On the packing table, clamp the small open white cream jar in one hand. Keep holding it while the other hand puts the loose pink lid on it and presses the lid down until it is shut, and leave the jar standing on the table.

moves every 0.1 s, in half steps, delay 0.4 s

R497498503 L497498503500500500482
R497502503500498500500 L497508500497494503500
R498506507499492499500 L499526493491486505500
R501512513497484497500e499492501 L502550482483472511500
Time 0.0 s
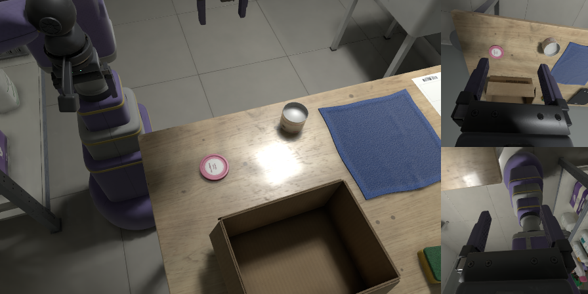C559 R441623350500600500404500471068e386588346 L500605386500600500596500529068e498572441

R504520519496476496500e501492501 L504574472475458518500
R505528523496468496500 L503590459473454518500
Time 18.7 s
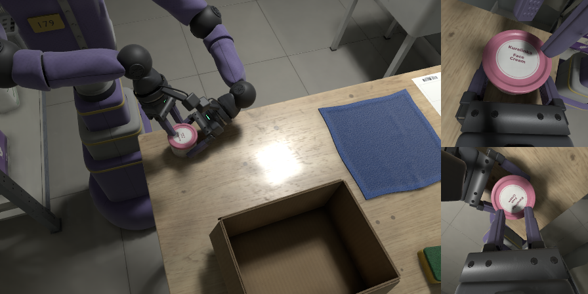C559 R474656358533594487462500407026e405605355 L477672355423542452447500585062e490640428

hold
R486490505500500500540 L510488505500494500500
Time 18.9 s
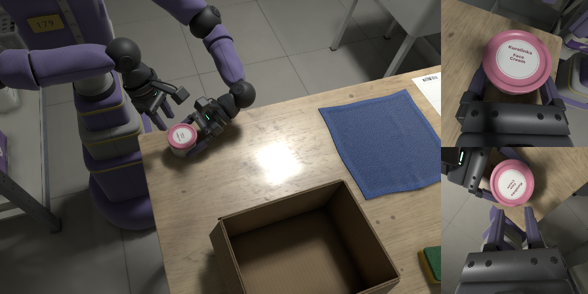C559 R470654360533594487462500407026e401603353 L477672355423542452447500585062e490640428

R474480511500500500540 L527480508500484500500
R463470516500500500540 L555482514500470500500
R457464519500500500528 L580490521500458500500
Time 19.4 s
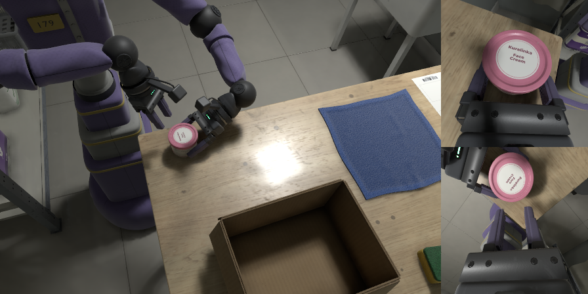C559 R468653360532594487462500407033e398602351 L479671356425542449444500583062e491639431

R483488508 L601498523500446500500
L601498526500448500500
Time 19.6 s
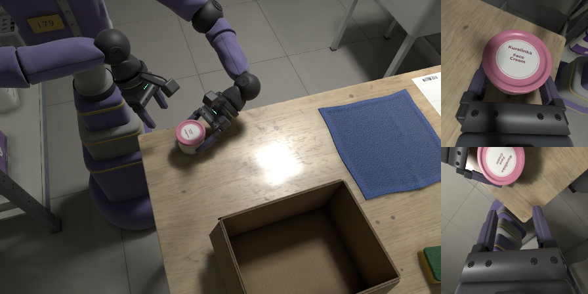C559 R465650362533594487462500407055e396600350 L484669357430542443437500577062e491638433

L602498527500448500500
L602498527500446500500
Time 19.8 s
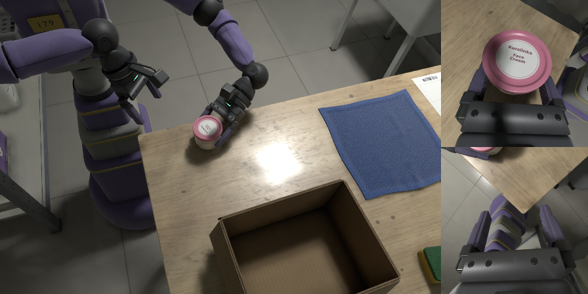C559 R461647363533594487462500407068e393598348 L495669359441542431424500565062e491637438

L604498529501446499500
L602498530501448499500
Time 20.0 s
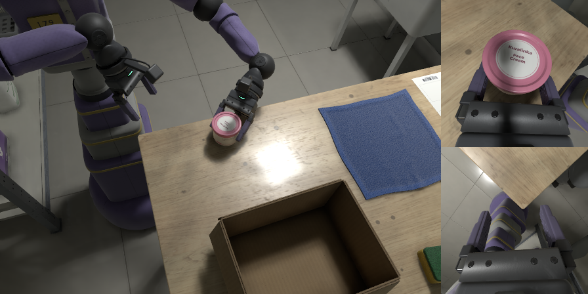C559 R459645364532594487462500407068e392597348 L506669362456542421412500548062e491636442

L591502527499452499500
L576504525499460499500
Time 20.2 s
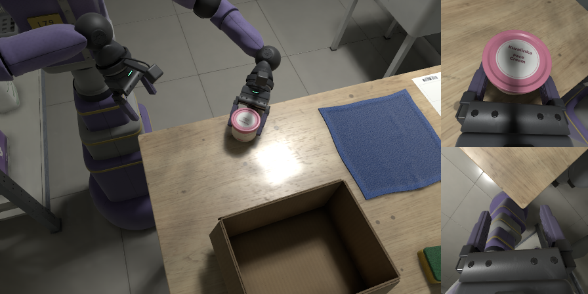C559 R459645364532594487462500407068e392597348 L521669366477542412403500525062e490635444

L549510517500474500500
L521516508500486500500
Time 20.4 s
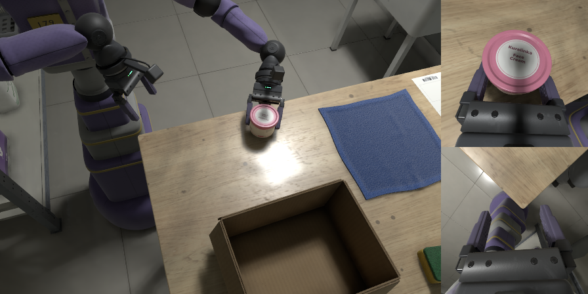C559 R459645364532594487462500407068e392597348 L532669369495543410400500506062e491635444

L503510503
hold
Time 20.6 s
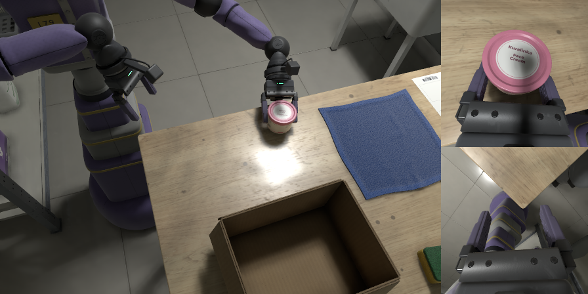C559 R459645364532594487462500407068e392597348 L542670372510542410401500489062e491635443

hold
R499498501
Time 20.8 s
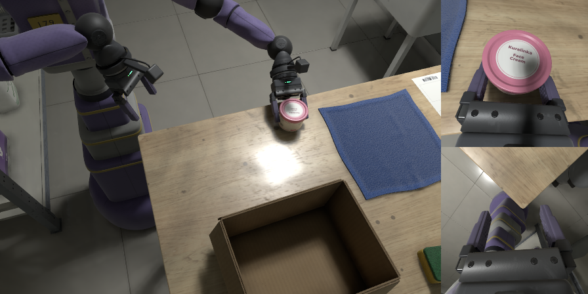C559 R459645364532594487462500407068e392597348 L547671373517542411402500481062e491636441

L496500501501500499510
hold
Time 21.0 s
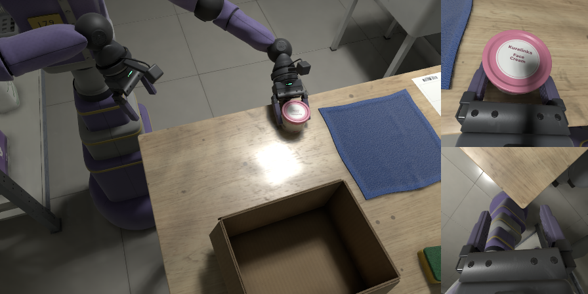C559 R459645364532594487462500407068e392597348 L547672373518542411402500480062e491636441

hold
hold
L496496504
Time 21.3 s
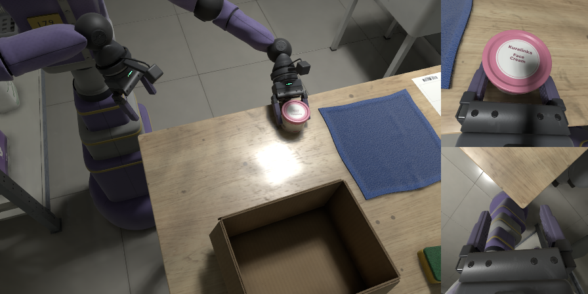C559 R459645364532594487462500407068e392597348 L547672373519542411402500480062e491636441

L492490515
L491484528
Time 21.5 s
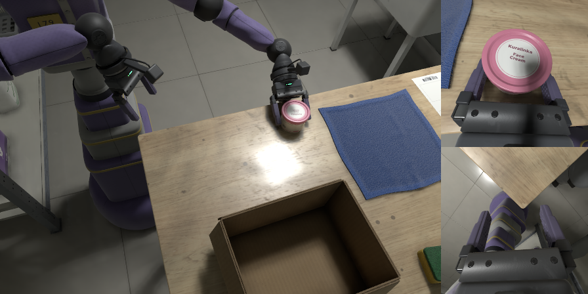C559 R459645364532594487462500407068e392597348 L547672373519542411402500479068e491636441

L489478541
L487470548
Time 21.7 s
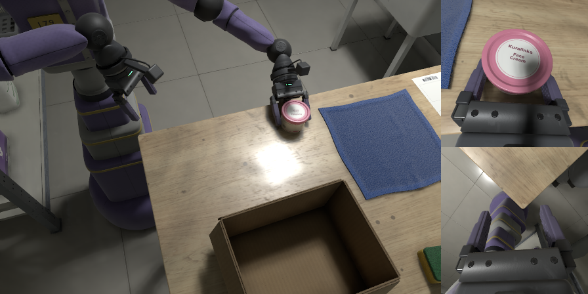C559 R459645364532594487462500407068e392597348 L547672373519542411402500479068e491636441

L486458549e494476547
L486448546
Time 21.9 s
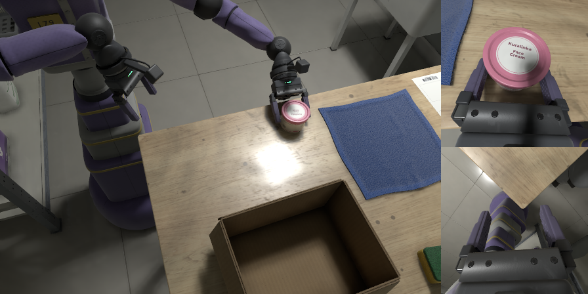C559 R459645364532594487462500407068e392597348 L547671375519542411402500480068e490636443

L489452535
L492466524
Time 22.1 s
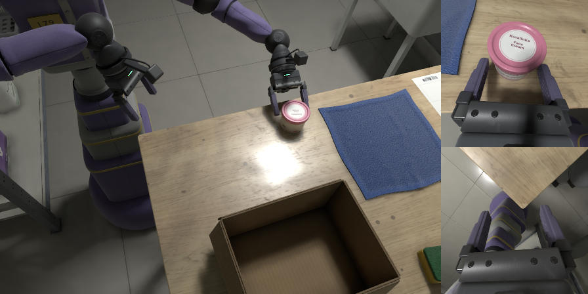C559 R459645364532594487462500407068e392597348 L546669380519543412402500479068e489635447

L495482513
L496492504
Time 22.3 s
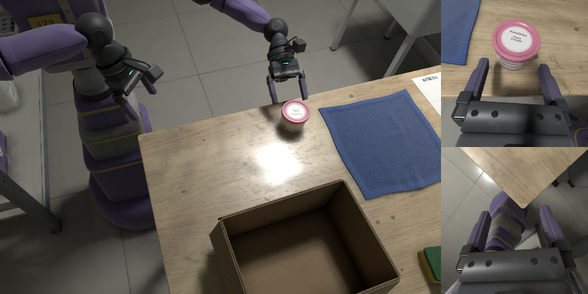C559 R459645364532594487462500407068e392597348 L545662387519543412402501479068e487631456

hold
hold
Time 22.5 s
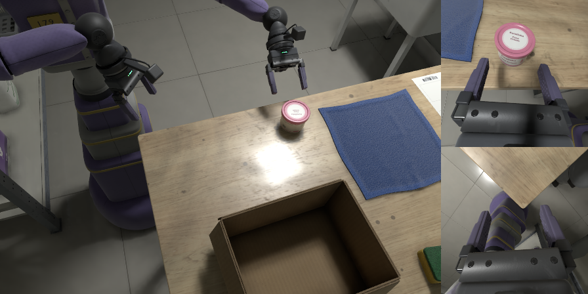C559 R459645364532594487462500407068e392597348 L544659389519543412402501479068e487630458

hold
hold
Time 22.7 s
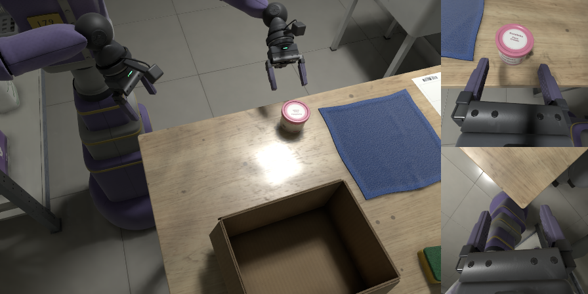C559 R459645364532594487462500407068e392597348 L544658390519543411402500480068e486629460

hold
hold
